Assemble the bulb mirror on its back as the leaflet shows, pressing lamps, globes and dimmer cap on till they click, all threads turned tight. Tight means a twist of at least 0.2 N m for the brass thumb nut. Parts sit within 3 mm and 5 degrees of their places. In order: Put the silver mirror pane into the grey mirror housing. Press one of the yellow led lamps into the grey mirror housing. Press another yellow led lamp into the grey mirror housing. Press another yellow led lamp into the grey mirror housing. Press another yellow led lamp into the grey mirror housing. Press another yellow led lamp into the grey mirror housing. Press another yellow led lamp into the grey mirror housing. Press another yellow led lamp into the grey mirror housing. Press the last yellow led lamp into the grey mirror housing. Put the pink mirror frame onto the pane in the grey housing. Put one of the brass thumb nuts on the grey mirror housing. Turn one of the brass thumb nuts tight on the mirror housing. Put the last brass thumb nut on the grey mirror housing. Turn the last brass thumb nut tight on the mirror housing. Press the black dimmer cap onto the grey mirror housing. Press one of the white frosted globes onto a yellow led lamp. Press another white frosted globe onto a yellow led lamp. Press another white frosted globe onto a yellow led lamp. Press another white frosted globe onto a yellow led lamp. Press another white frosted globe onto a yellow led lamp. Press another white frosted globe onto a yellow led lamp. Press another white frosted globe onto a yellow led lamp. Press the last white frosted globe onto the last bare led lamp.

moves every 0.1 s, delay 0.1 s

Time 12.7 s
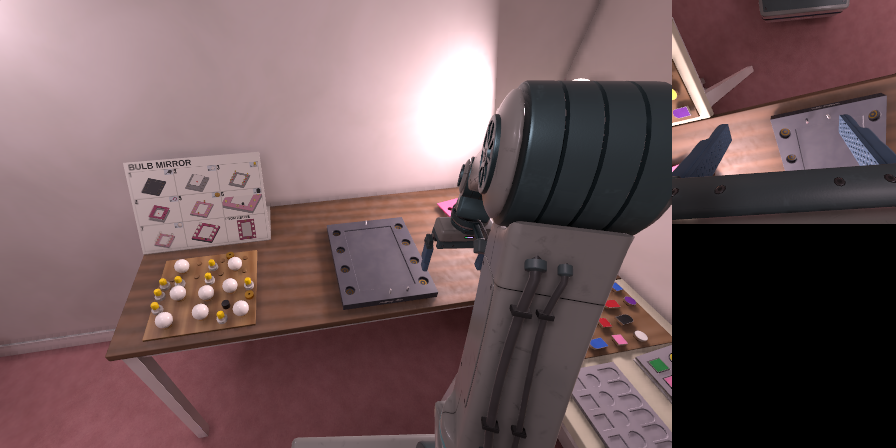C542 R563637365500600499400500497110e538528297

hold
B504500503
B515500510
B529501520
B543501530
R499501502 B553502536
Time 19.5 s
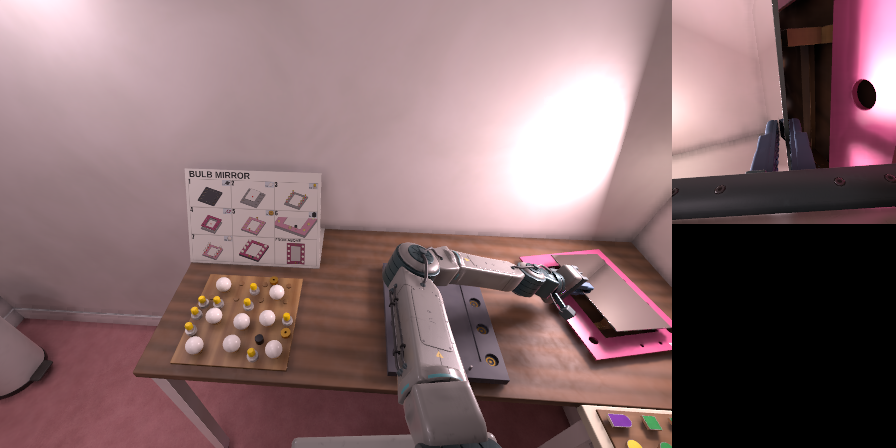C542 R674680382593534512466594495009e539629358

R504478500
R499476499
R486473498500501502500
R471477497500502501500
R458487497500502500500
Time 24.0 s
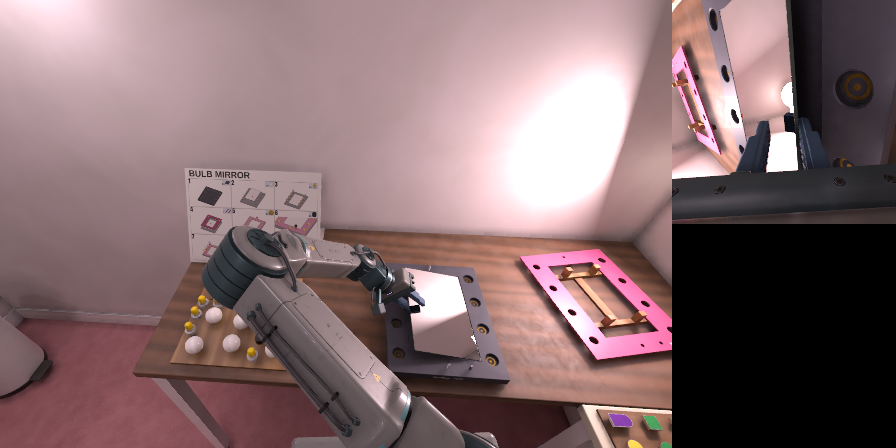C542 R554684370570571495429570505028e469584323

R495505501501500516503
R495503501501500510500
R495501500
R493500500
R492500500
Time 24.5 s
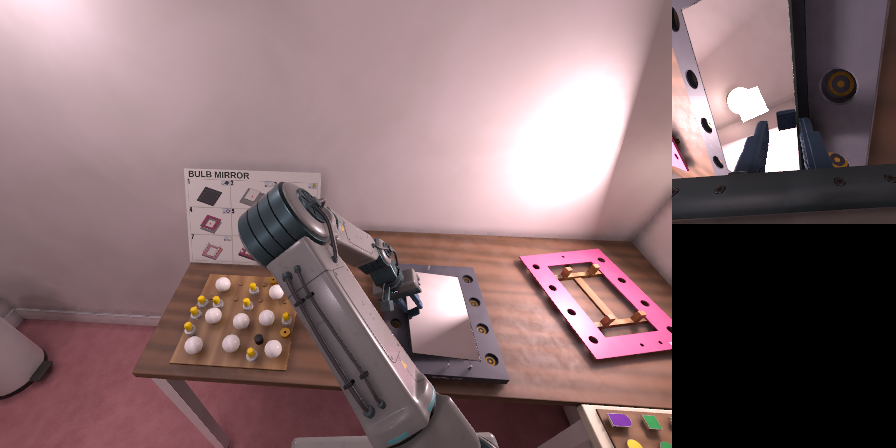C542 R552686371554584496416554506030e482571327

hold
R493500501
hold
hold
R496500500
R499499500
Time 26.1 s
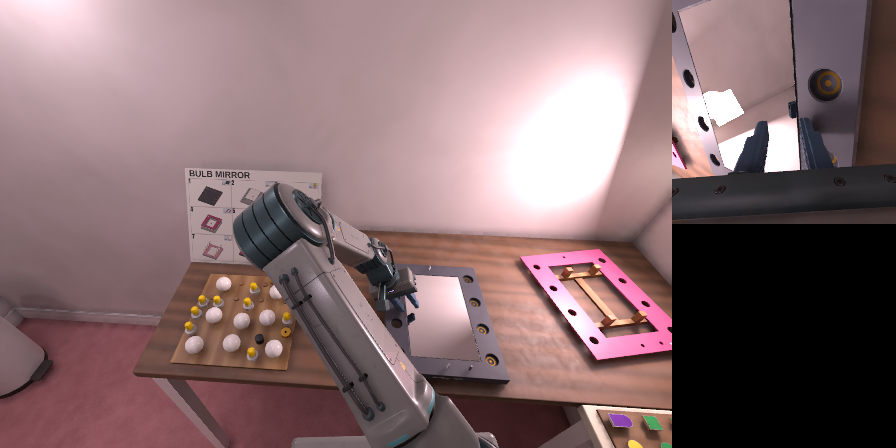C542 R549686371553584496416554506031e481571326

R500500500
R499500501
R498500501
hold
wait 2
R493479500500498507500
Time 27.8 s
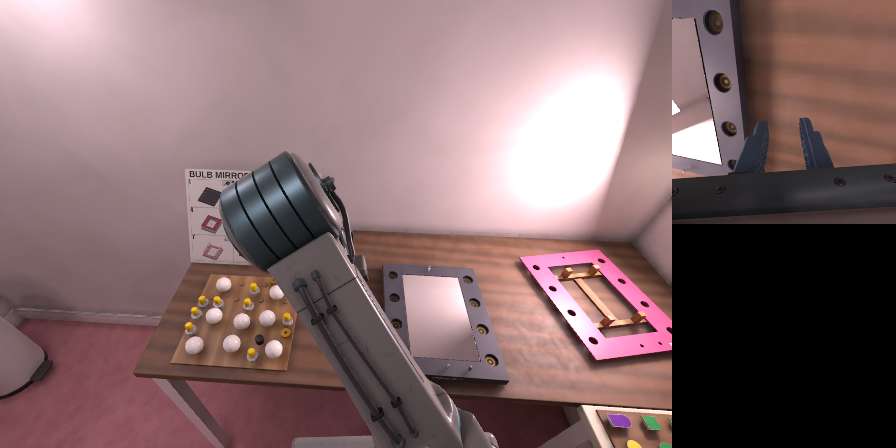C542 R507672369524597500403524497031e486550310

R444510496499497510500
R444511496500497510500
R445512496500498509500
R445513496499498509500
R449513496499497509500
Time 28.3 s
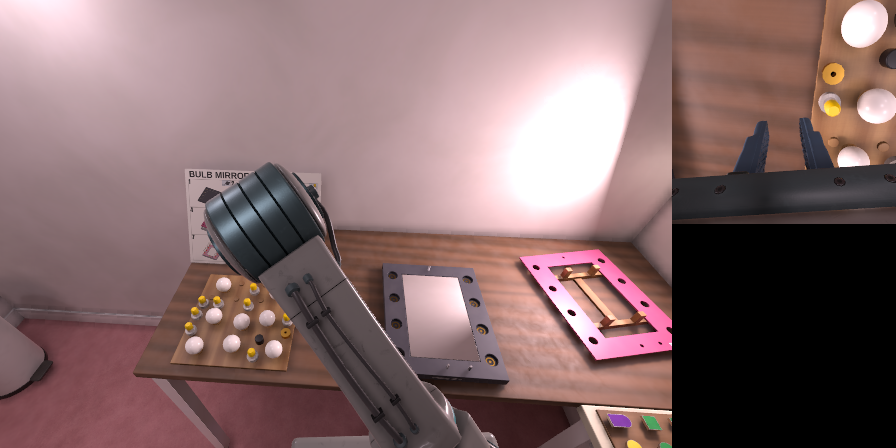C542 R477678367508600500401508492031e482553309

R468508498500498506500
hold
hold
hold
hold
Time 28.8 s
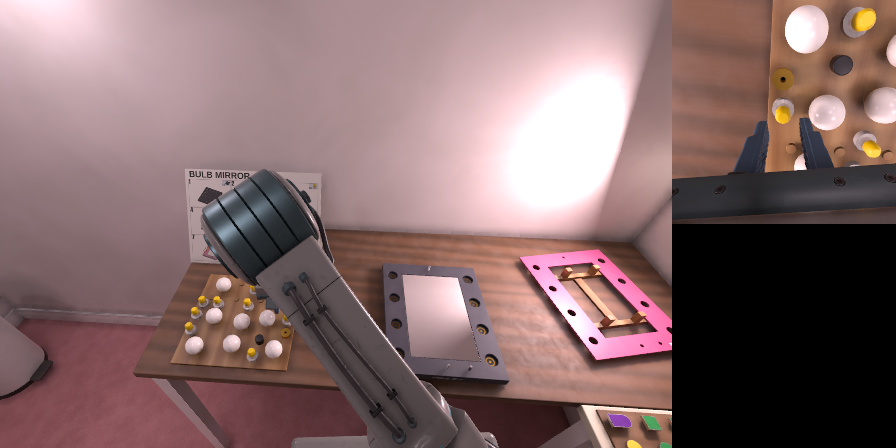C542 R466681366501600499401501490031e480555310

hold
hold
R501500500
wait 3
R501513499
R501526498e492515509
R501526499
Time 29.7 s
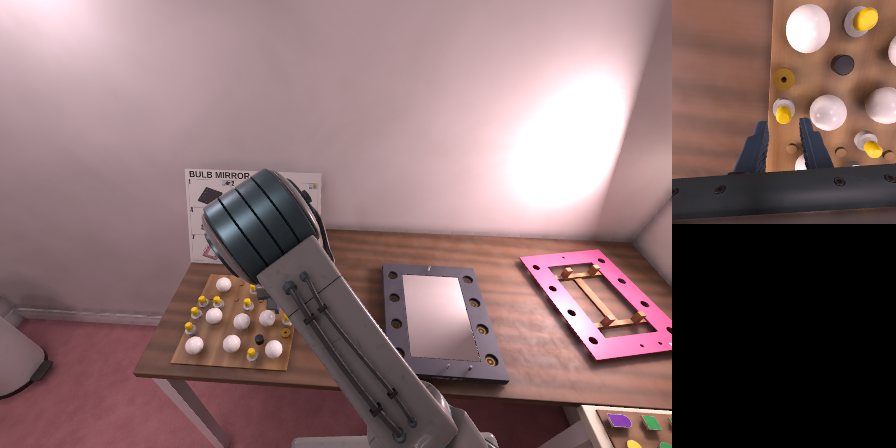C542 R466681366501600499401501490031e480556311

R500517500
R500509500
R500505500
hold
hold
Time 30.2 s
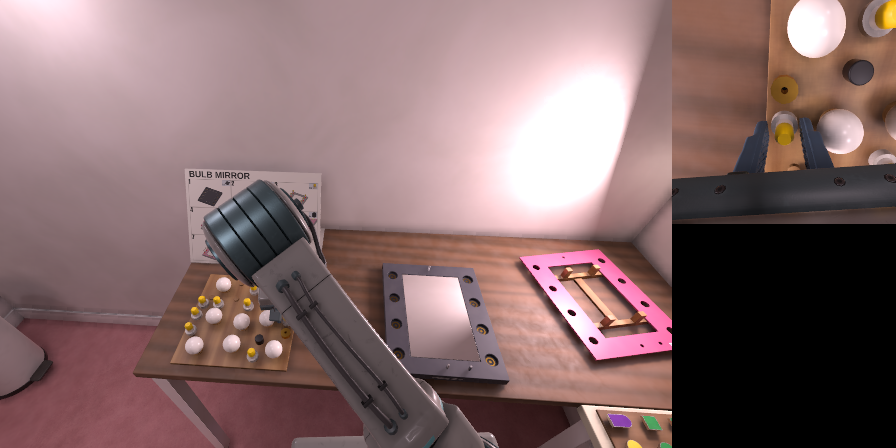C542 R466692365501600499401501490031e477562314

R500499500500500500469
hold
R500500500
hold
R502498500
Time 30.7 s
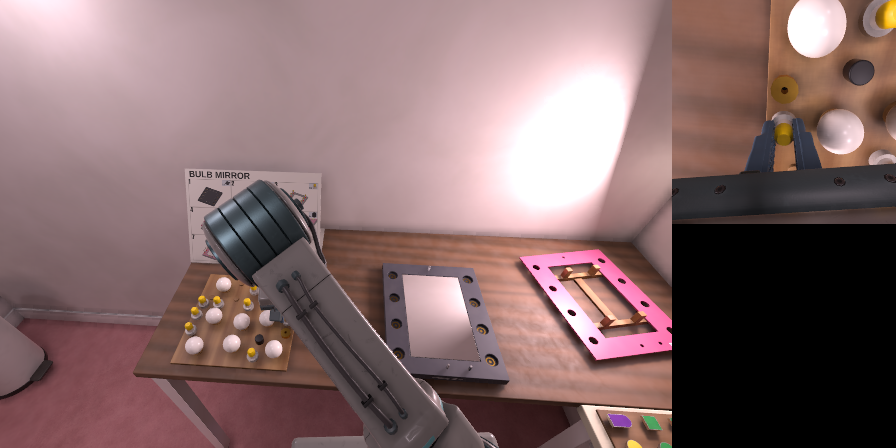C542 R466692365501600499401501490017e477562314

R512489503
R525481506
R539483510
R549491512
R553496513
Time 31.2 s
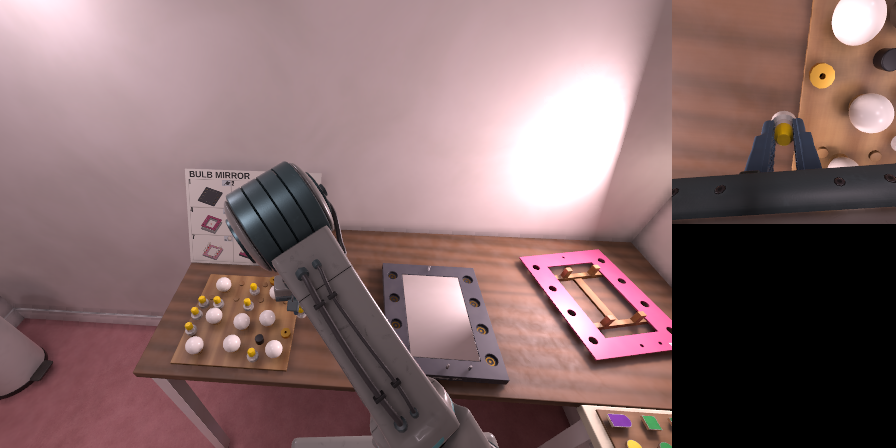C542 R479685369501600499401500490017e484556316

R554496513
R554496513e527495514
R554495513
R553495513
R553496514
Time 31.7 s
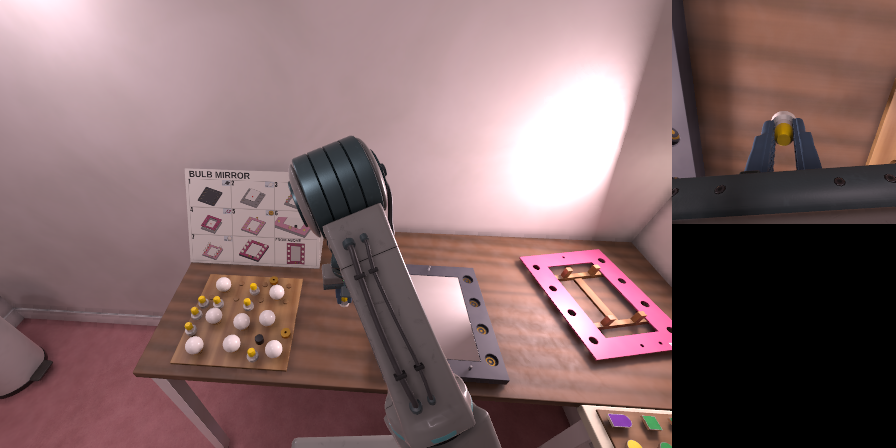C542 R504683375500600499401500489017e500553324

R553496514
R553496513
R553495513
R553495513e527503511
R554495513e526505511
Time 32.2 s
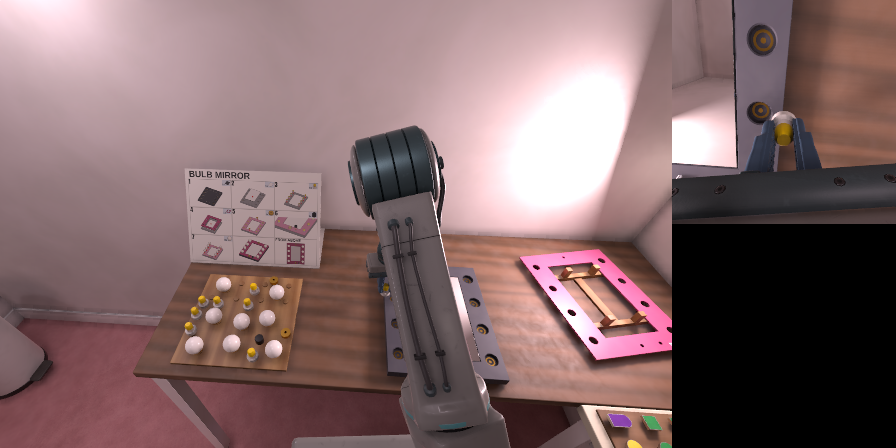C542 R536681383500600499401500489017e516552331

R553496513
R553496513
R553496513
R553495513
R553495513
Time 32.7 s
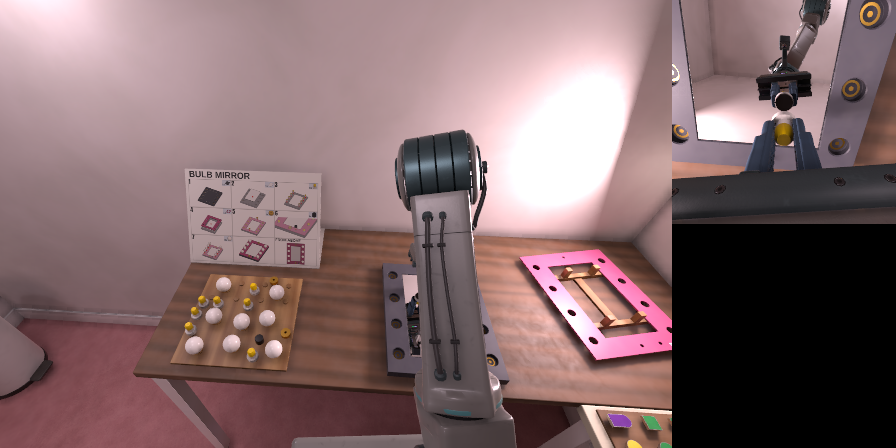C542 R564679390500600499401500490017e532556336

R553495513
R553496513
R553496513e527517509
R550496512501500499500
R531497508
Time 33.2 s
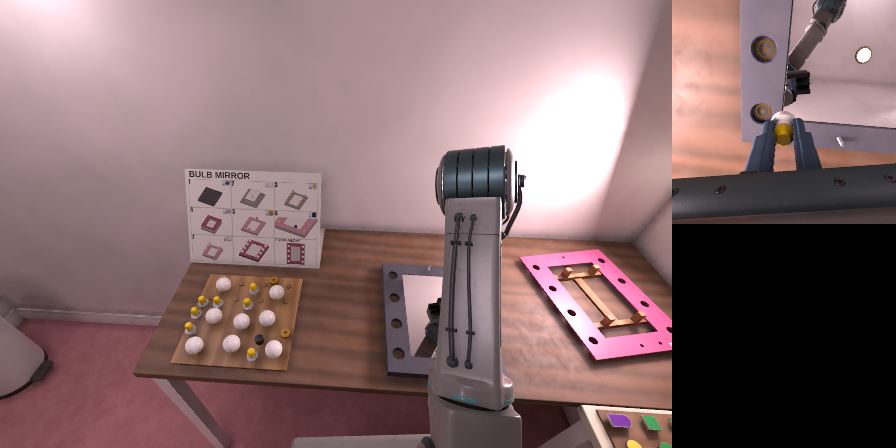C542 R593676397500600499401500490017e548563341

hold
hold
R499500500
R500502500
R499514500
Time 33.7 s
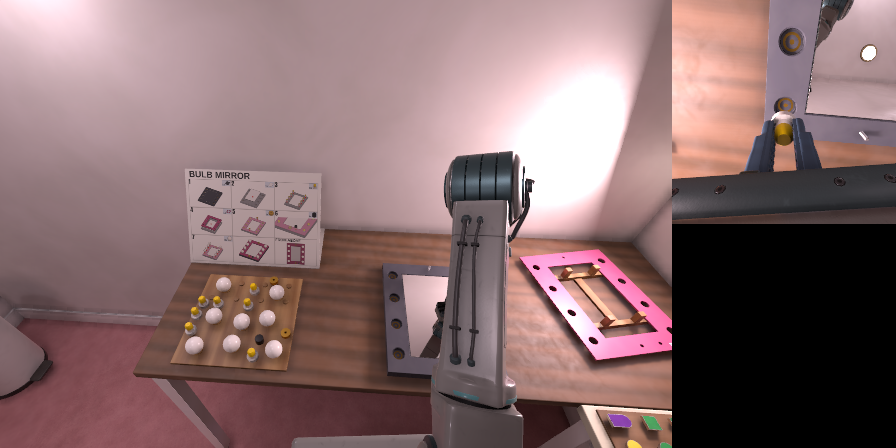C542 R598676398501600500401501490017e552566342

R497525501
R498526501
R500519500500500500500
R500514499
R500512500
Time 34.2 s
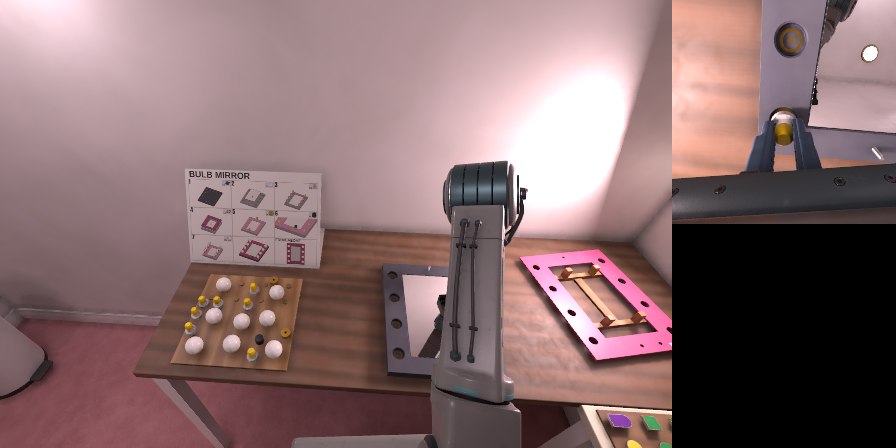C542 R597687398501600500401501490017e554572345

R500512500
R499513500
R499511500
hold
hold
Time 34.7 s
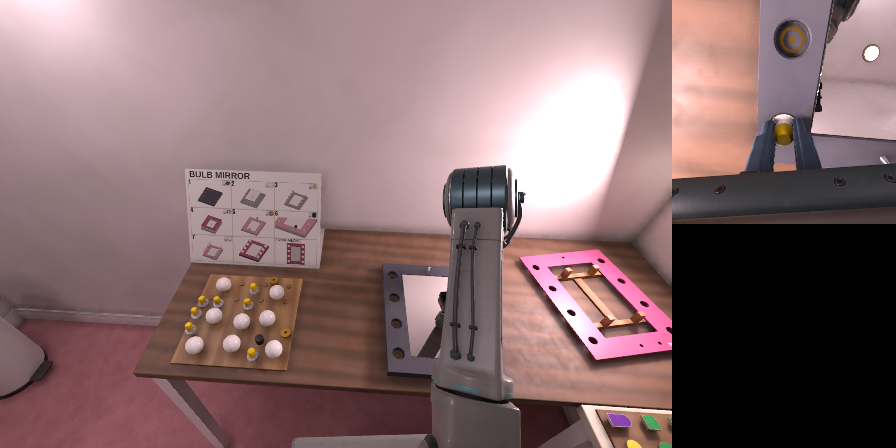C542 R597690399501600500401501490017e555574347

R499503500
R499500500500500500514
R499499500
hold
hold
R500497500
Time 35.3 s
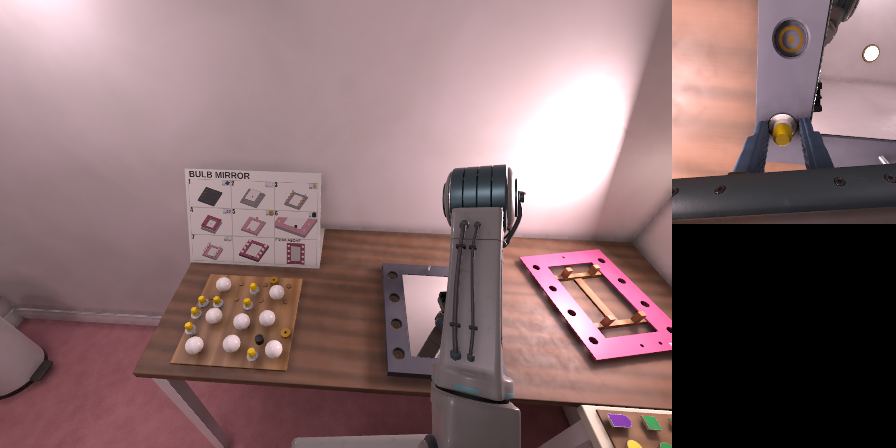C542 R597690398501600500401501490031e554574346

R495483498
R487470495
R471476489
R455492483499500501500
R447500481e468480490
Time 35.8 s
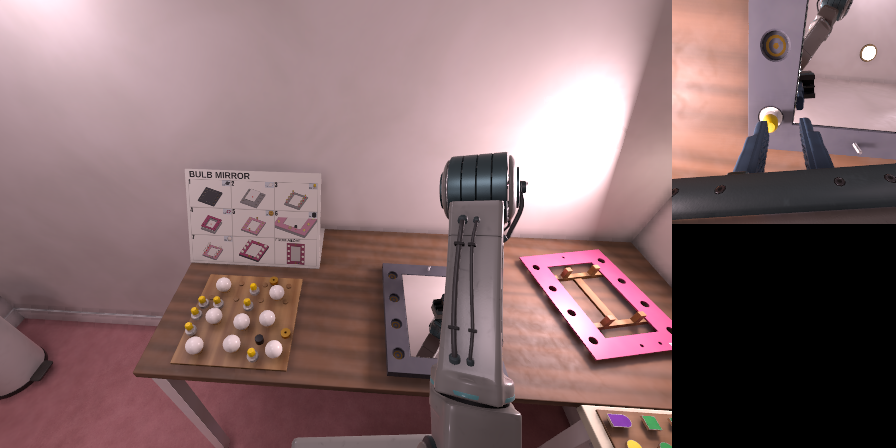C542 R593682397501600500401501490031e549565342

R447500480e466481489
R447500479
R447500479
R447500480
R447500480
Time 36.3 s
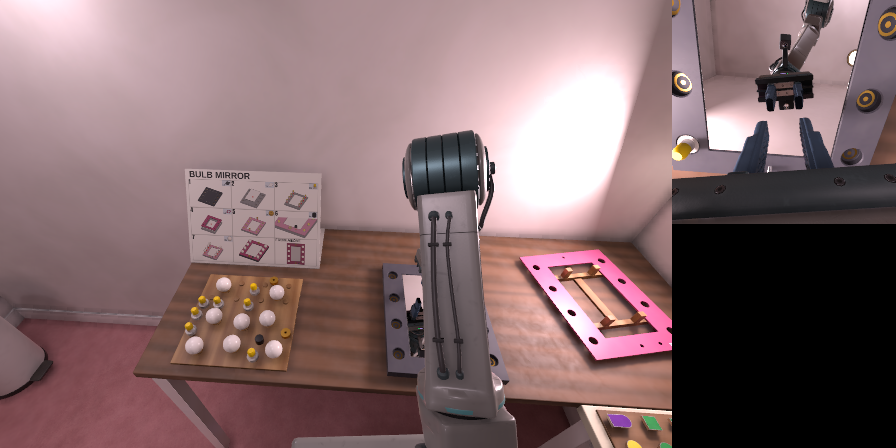C542 R563681385500600500401500490031e533555336

R447500480
R447500480
R447500480
R447500480e469493483
R447500481500500501500e469495482
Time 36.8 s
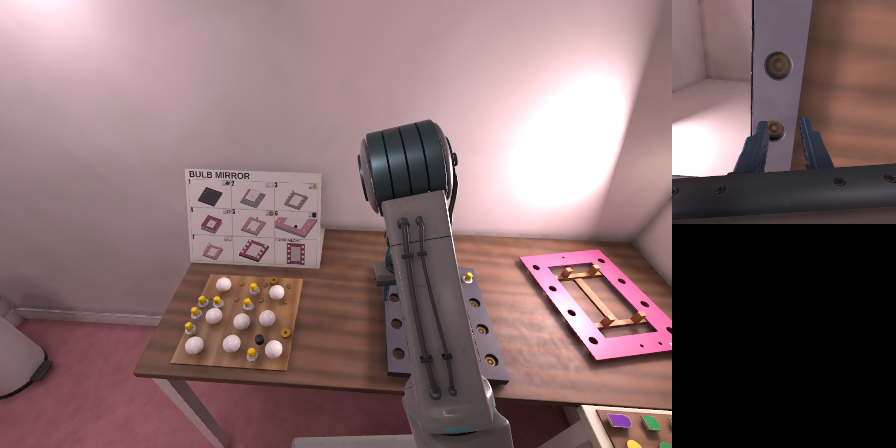C542 R534681374501600499401501489031e517549328

R447500480
R447500480
R447499480
R446500479
R447500480
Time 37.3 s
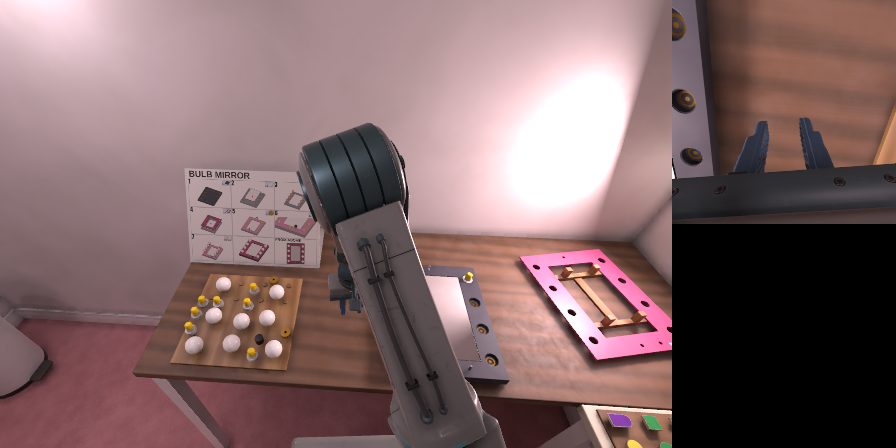C542 R509680365500600500401500490031e501547318

R447500480
R447500480
R447500480
R447500480e472505476
R447500480e472507476
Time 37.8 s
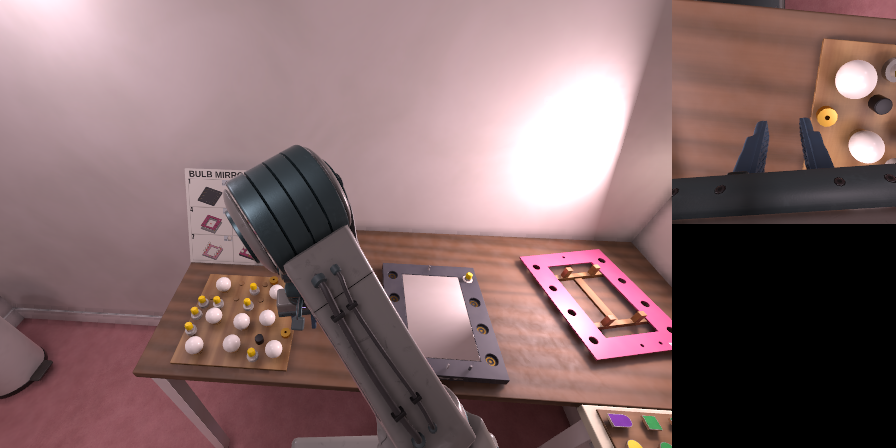C542 R480680354500600499401500489031e486548306

R447500480e474508476
R447499480500500501500e477509477
R451499481
R469500488
R489500496
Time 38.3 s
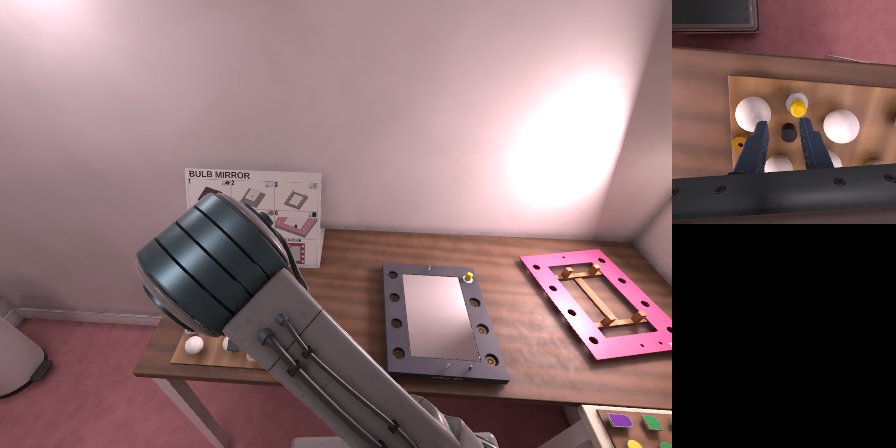C542 R449680342500600499401500490031e473552293

hold
hold
R503504499
R505509499
R504516500
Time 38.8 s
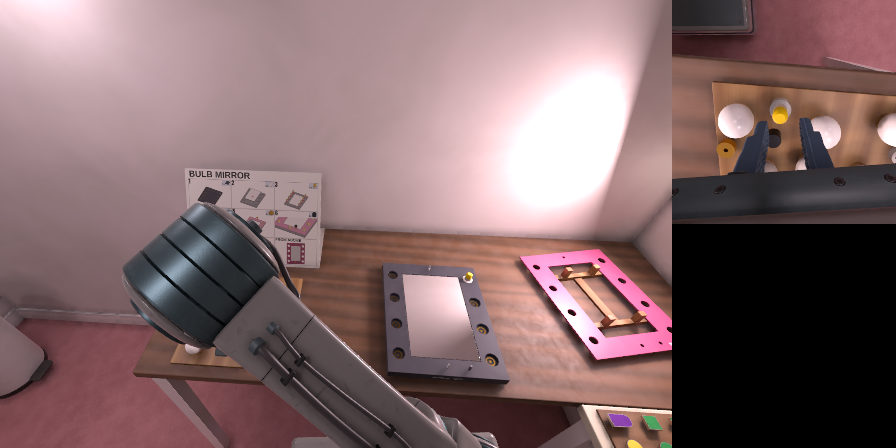C542 R447681341500600499401500489031e472553293

R502520500
R500519500
R501515501
R500509501
R500505500
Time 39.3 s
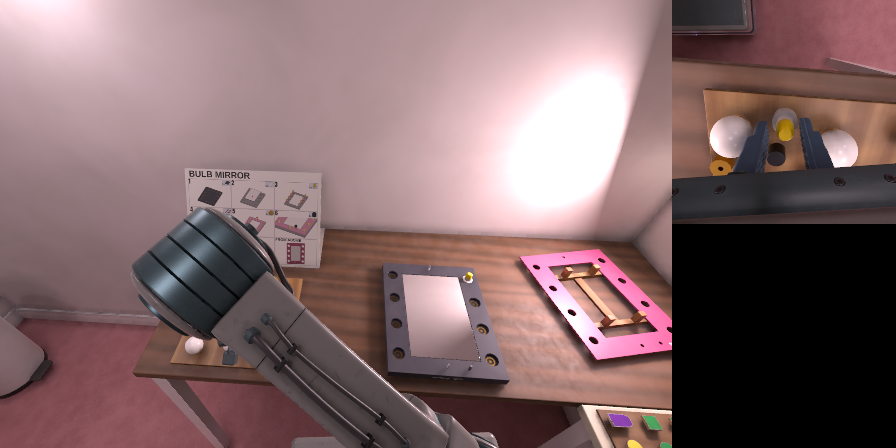C542 R448690341500600499401500490031e469558297

hold
hold
R500500500500500500469
hold
hold
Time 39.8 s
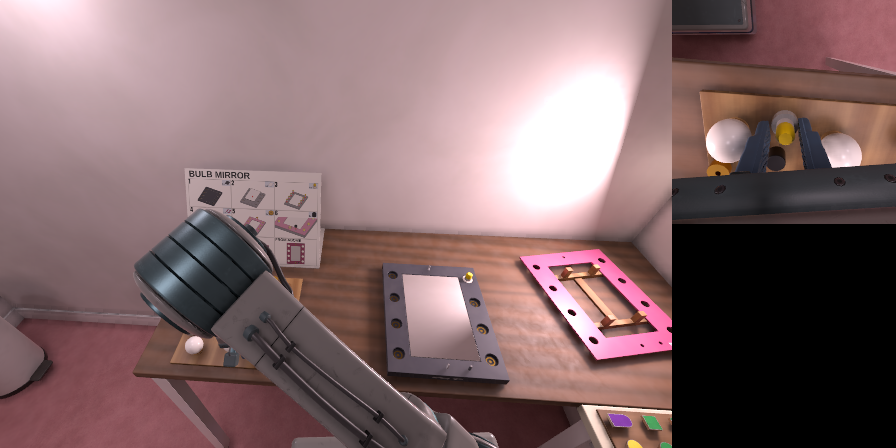C542 R448691341500600499401500490017e469558298

hold
R500496500
R501480500
R503465500
R515464503
R530473508
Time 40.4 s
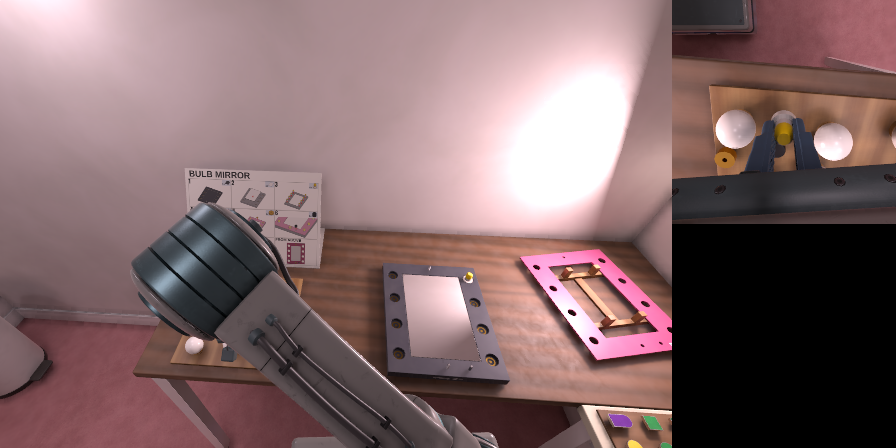C542 R448683341500600500401500489017e472553294

R544486511
R552495513e522488513
R554499514
R554500514
R555500514
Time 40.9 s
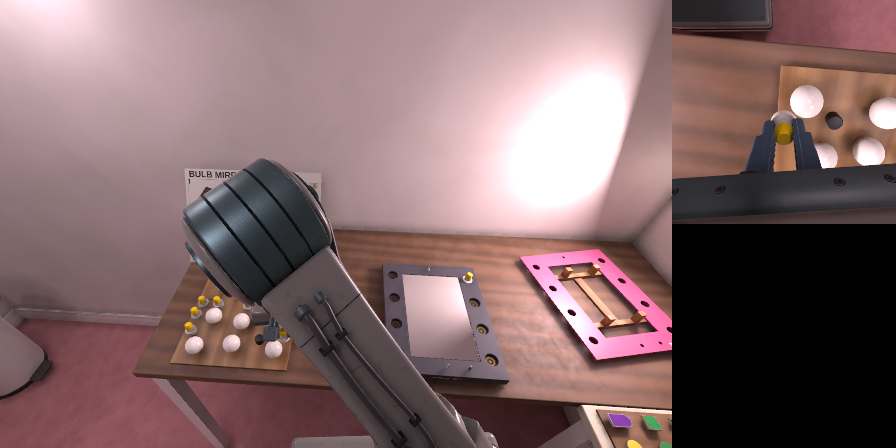C542 R471676347499600499401499489017e485545299

R555500513
R555500513
R555500513500500499500
R555500514
R554500514
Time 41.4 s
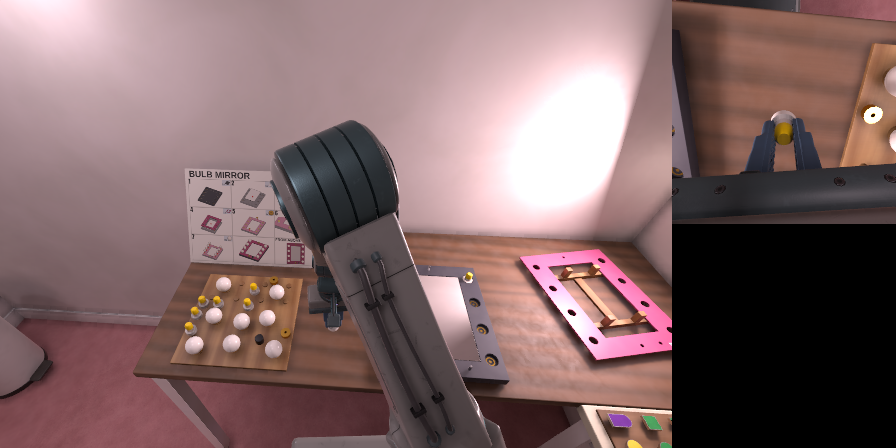C542 R500676354500600499401499489017e500541309

R555500514
R555499513e526501515
R555499513
R554500514
R554500514
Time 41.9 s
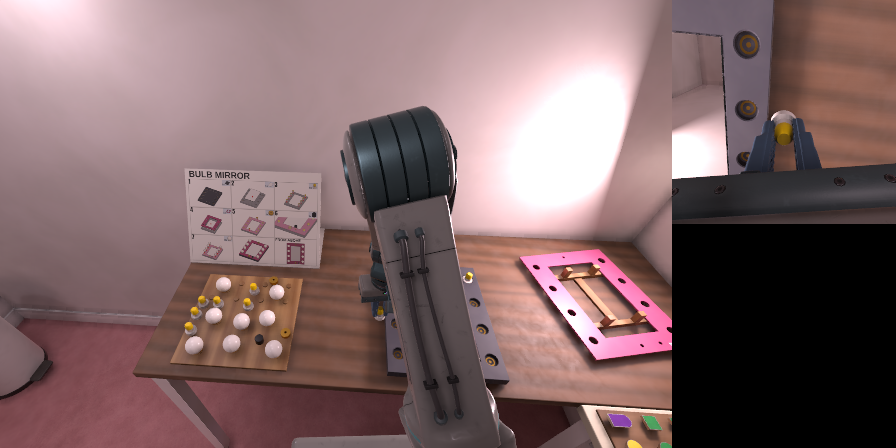C542 R529676361500600499401500489017e515542318

R555500513
R555499513
R555499514
R554499514500500499500e525510513
R554500513e524512513
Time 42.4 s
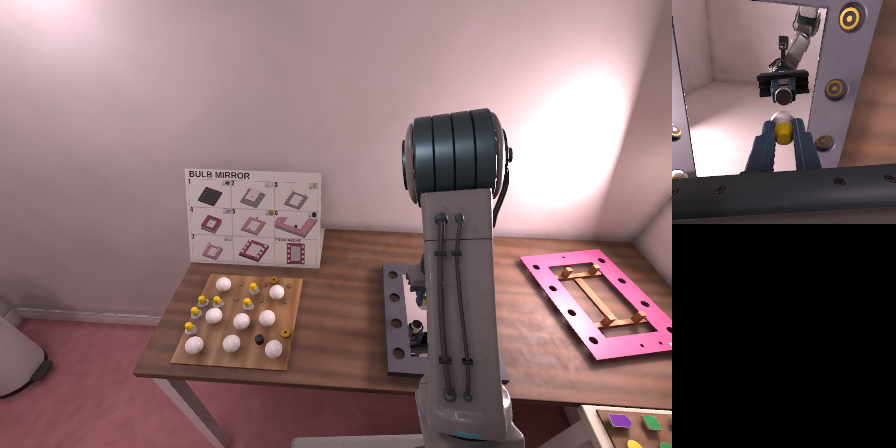C542 R559676369499600499401499489017e532545325

R554500514e526513513
R555500514
R555499513
R550499512
R531500508
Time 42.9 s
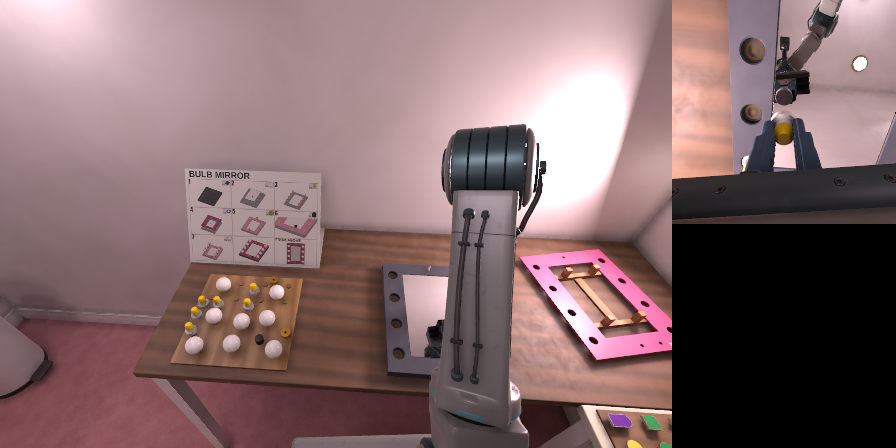C542 R588676376500600499401500489017e547552332

R511500503
hold
hold
hold
hold
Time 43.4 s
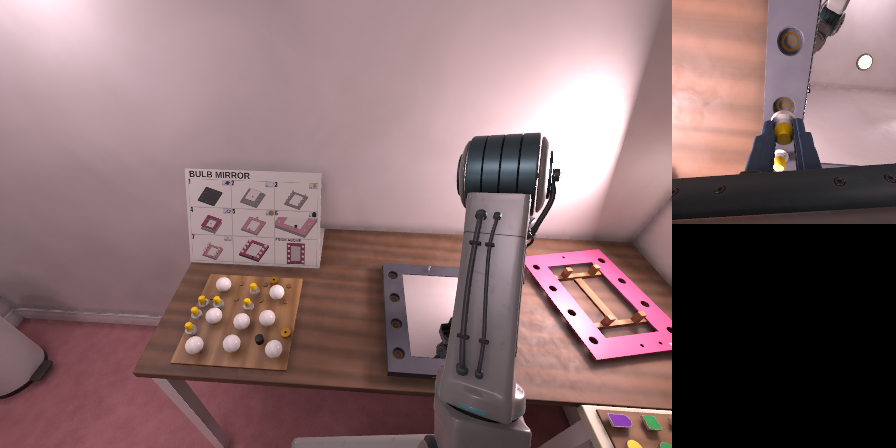C542 R596676378500600499401500489017e552555334

R499500500
R498500500
hold
hold
hold
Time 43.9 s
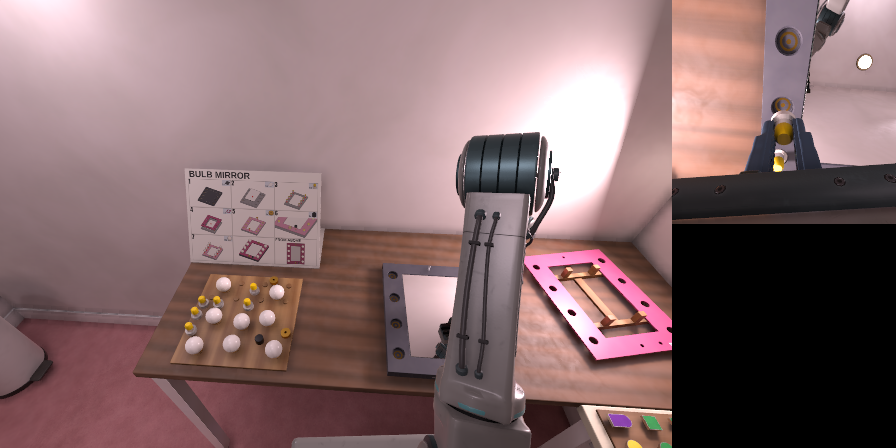C542 R595676378500600499401500489017e551555334

R501513500
R501526500
R500527500
R500519500
R500514500
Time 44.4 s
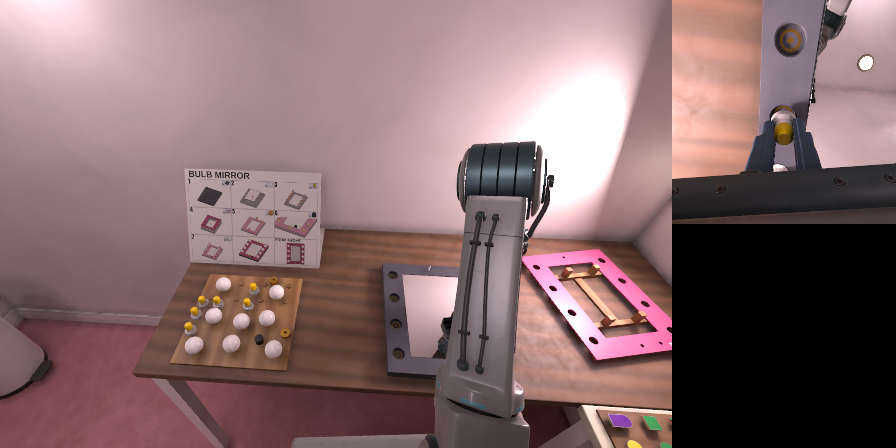C542 R595685378500600499401500489017e553559337

R501512500
R500511500
R499512500
R499511500500500500500
hold
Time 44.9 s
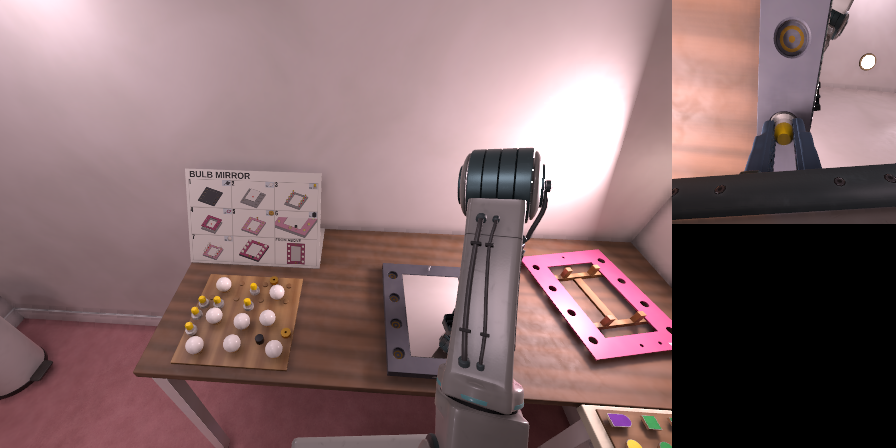C542 R596689378500600500401500489017e555562339

hold
R499503500
R499500500500500500514
hold
R499499499
hold
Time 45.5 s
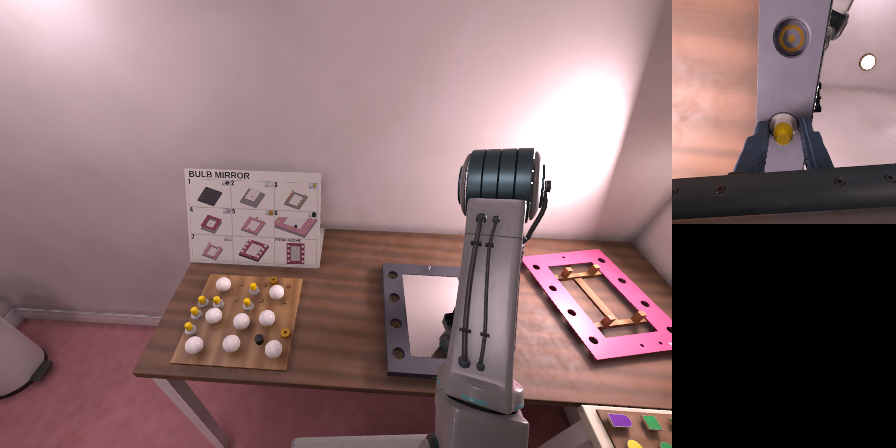C542 R596690378500600500401500489031e555563339

R499497500
R495483500e489490495
R488470500
R470476500
R453491500
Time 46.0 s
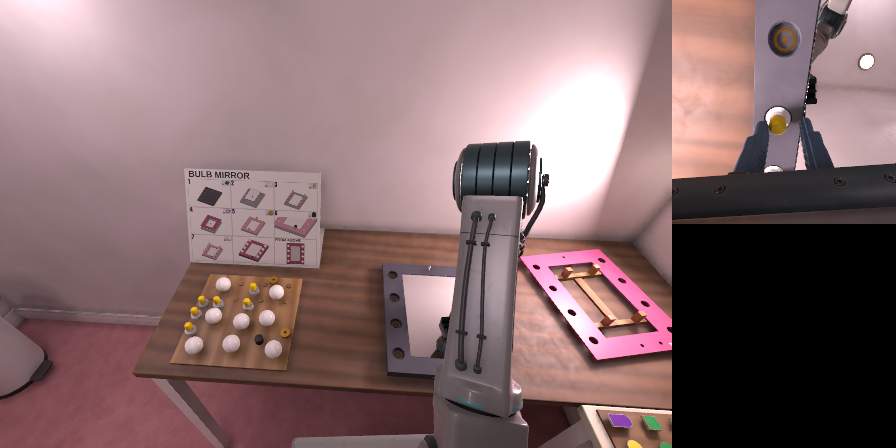C542 R594685378500600500401500489031e551558336

R445500500
R443500500
R444500500
R444500500
R444500499e466496494
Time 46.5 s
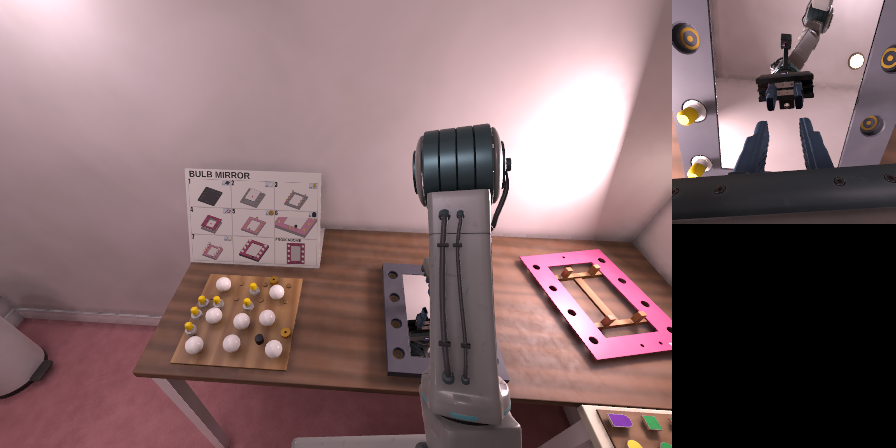C542 R565681378501600500401501489031e535552333

R444500499500500501500e465497493
R444500500
R444500500
R444500500
R444500500
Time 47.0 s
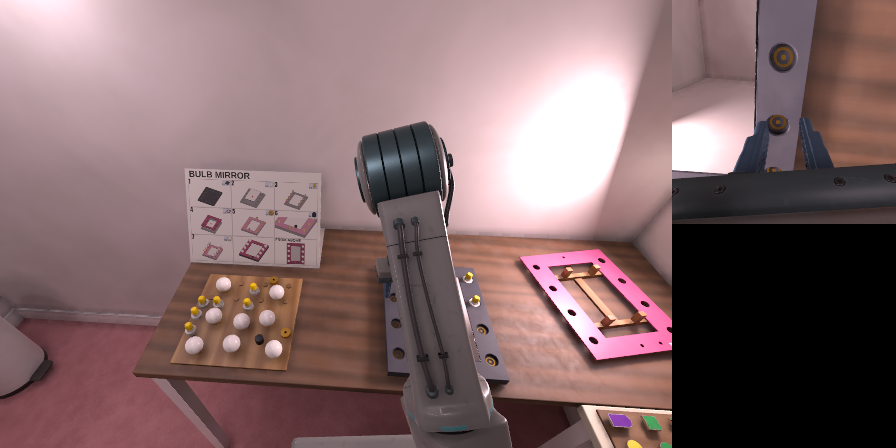C542 R535681378500600500401500490031e516551329

R444500500
R444500499
R444500499
R444499500e468507488
R445499500e468508488
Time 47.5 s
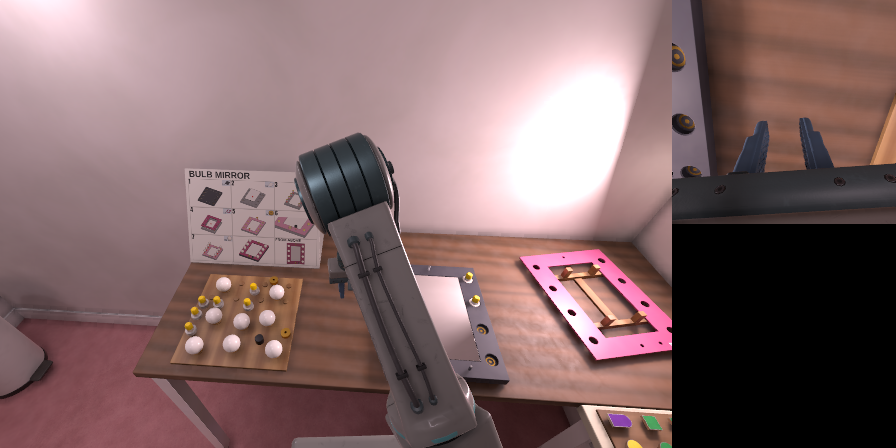C542 R508681377500600499401500490031e500552323

R444500499e471509488
R444500500e473511489
R445500499500500501500e473512489
R444499499
R444500499
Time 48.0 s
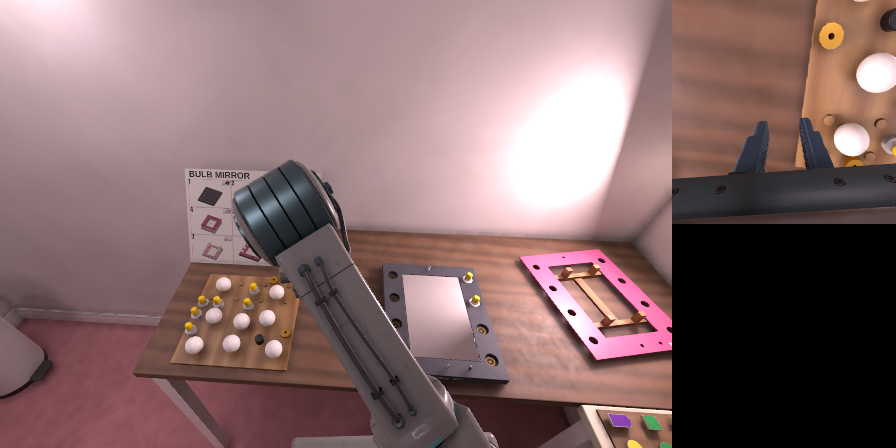C542 R478680377501600499401501490031e484558317

R444500500
R445500500
R445500500
R448500499
R467500499
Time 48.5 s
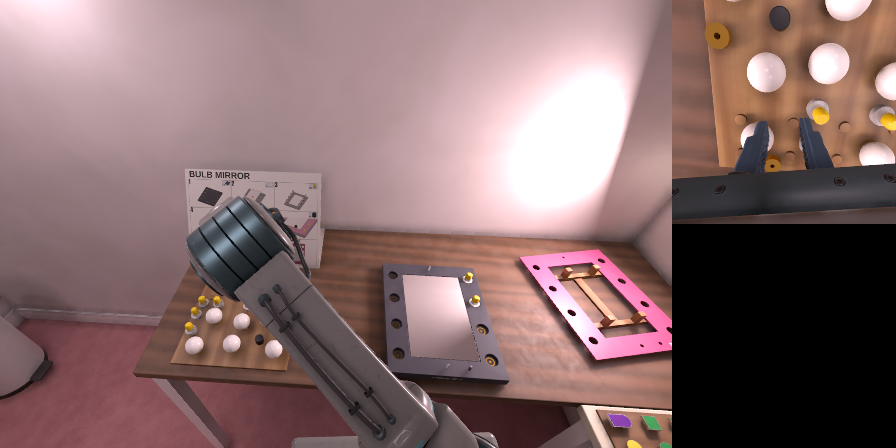C542 R445681377500600499401500490031e471567313

hold
hold
hold
hold
hold
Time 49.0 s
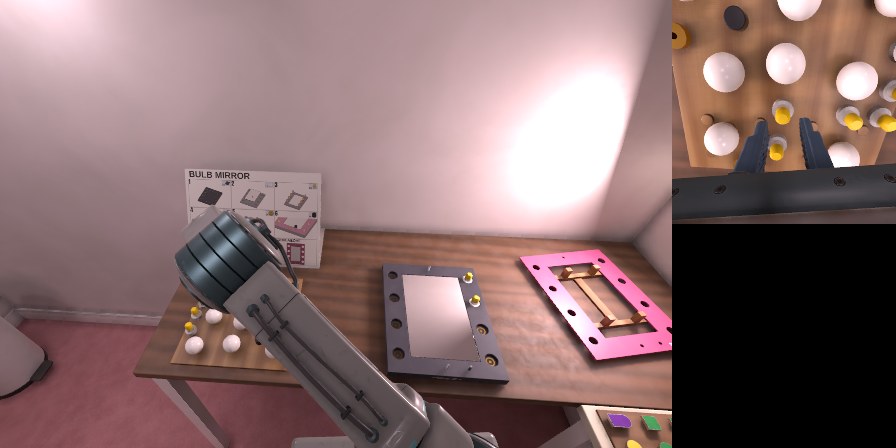C542 R437681377500600499401500490031e468571312

hold
R501499501
hold
hold
hold
R501514500
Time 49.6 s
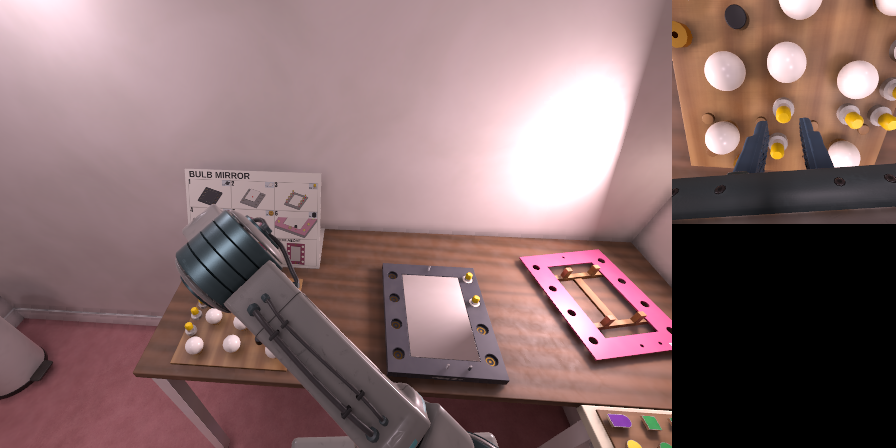C542 R437680377500600500401500490031e468571312

R501527500e493517505
R501527500
R500518499
R501510500
R500505500
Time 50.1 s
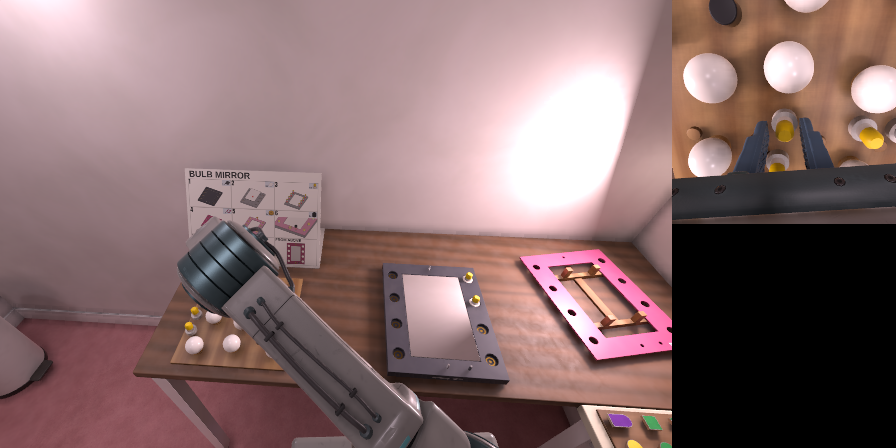C542 R438691377500600499401500490031e466576314

hold
hold
R501500500500500500469
hold
hold
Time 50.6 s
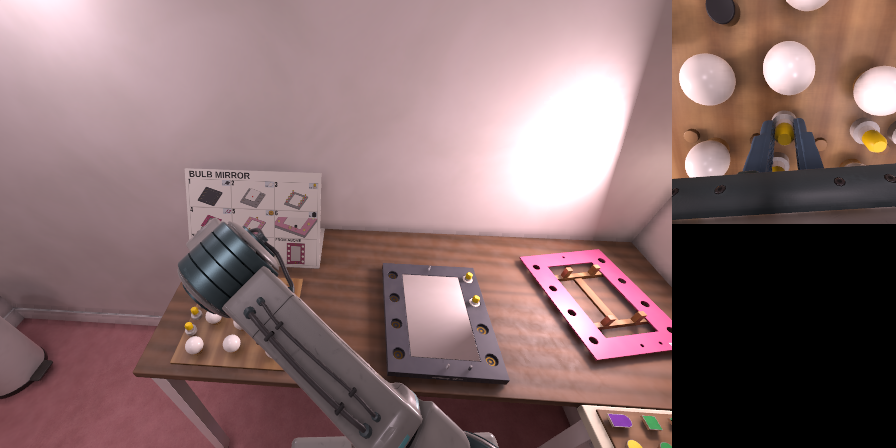C542 R438691377500600499401500490017e466577314

R500500500
R504492499
R511478499
R525474497
R541484495
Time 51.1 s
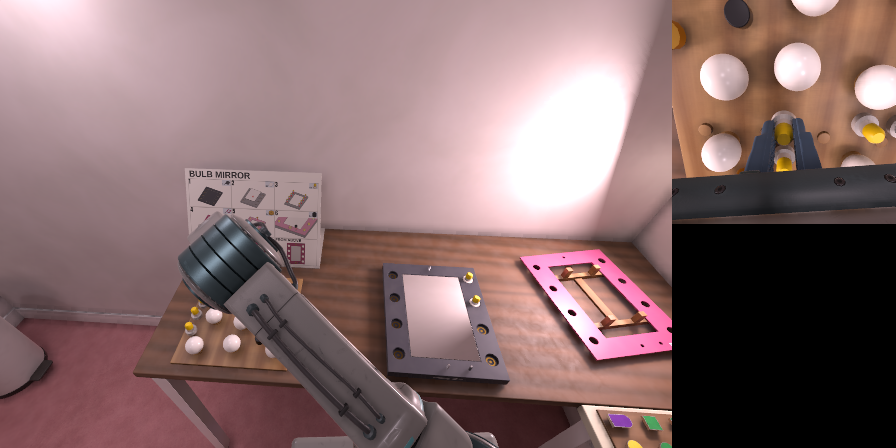C542 R440687377500600500401500490017e468573313

R552494494
R555497493
R556497493e523479503
R555497493
R555497494
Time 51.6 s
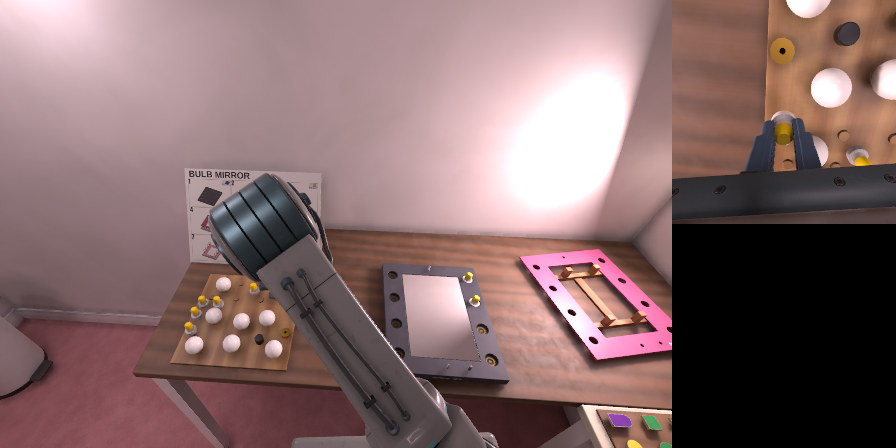C542 R468682373499600500401499490017e479559314

R555497494
R555497493
R555497493
R555497493
R555497493
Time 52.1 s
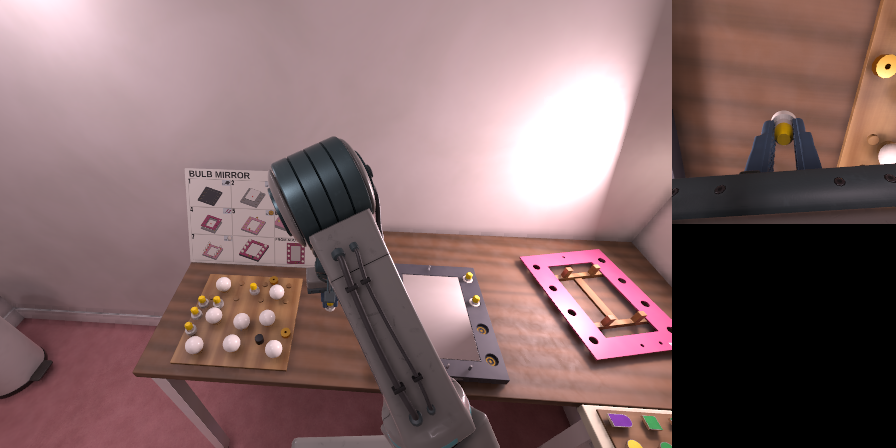C542 R498681370499600500401499489017e495550318

R555497493e528491506
R555498493
R555497494500500499500
R556497493
R555497493
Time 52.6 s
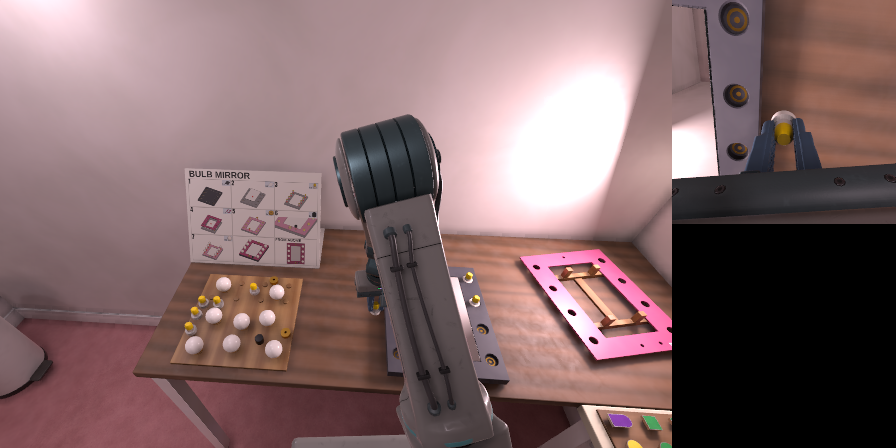C542 R527679366500600500401500489017e512545321

R555497493
R555497493
R555497493
R555497493
R555497493e528502503
